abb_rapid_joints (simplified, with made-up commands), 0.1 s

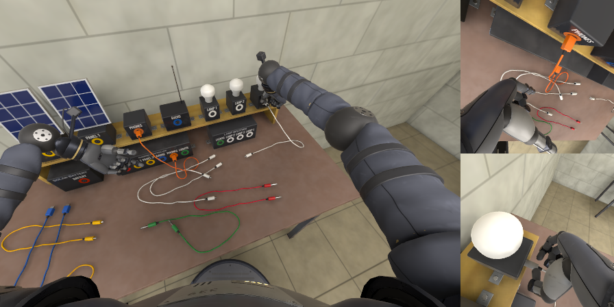R joints 78 8 -79 37 46 -74 111, 774 -162 164, 25 29 -92, 34 -92 -19, 7, tips 17 31 106, 18 63 108, 6 43 74, -10 40 66, -22 39 59. L joints 8 57 -2 100 95 -85 94, 458 305 185, -1 -97 -26, -23 -25 94, 71, tips 15 12 123, 15 -104 124, 6 -44 74, -10 -40 66, -21 -39 60. Torso joints 772. Base. Head 0 53. Camera 125 1 655, 61 0 -80, 0 -100 0
T_ROB_R: MoveAbsJ [77.9,8.3,-78.8,36.8,45.7,-74.3,110.9], v10, fine, tool0;
T_ROB_R: g_MoveTo 7.0;
T_ROB_R: Set_thumb [17.0,31.1,106.0];
T_ROB_R: Set_index [18.2,63.1,108.1];
T_ROB_R: Set_middle [6.5,43.1,73.9];
T_ROB_R: Set_ring [-9.8,40.0,65.6];
T_ROB_R: Set_little [-21.6,39.1,59.3];
T_ROB_L: MoveAbsJ [8.2,57.2,-2.1,99.9,95.1,-85.5,93.7], v10, fine, tool0;
T_ROB_L: g_MoveTo 71.0;
T_ROB_L: Set_thumb [15.1,12.3,123.0];
T_ROB_L: Set_index [15.2,-103.7,124.4];
T_ROB_L: Set_middle [5.9,-43.8,74.2];
T_ROB_L: Set_ring [-9.9,-39.7,66.0];
T_ROB_L: Set_little [-21.1,-39.0,59.7];
Set_torso [771.7];
Set_base [0.0,0.0,0.0];
Set_head [0.0,52.7];

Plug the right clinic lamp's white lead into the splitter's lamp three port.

T_ROB_R: MoveAbsJ [77.9,16.8,-78.4,52.1,45.8,-77.5,110.3], v800, fine, tool0;
T_ROB_R: g_MoveTo 7.9;
T_ROB_R: Set_thumb [17.1,29.7,106.5];
T_ROB_R: Set_index [17.7,64.0,108.0];
T_ROB_R: Set_middle [6.1,43.7,73.3];
T_ROB_R: Set_ring [-9.8,40.0,65.8];
T_ROB_R: Set_little [-21.2,39.1,58.6];
T_ROB_L: MoveAbsJ [8.2,57.3,-2.1,100.1,95.1,-85.4,93.9], v10, fine, tool0;
T_ROB_L: g_MoveTo 71.2;
T_ROB_L: Set_thumb [15.1,12.0,123.1];
T_ROB_L: Set_index [15.1,-105.7,124.2];
T_ROB_L: Set_middle [6.1,-43.6,73.9];
T_ROB_L: Set_ring [-9.9,-39.8,65.9];
T_ROB_L: Set_little [-20.8,-38.9,59.7];
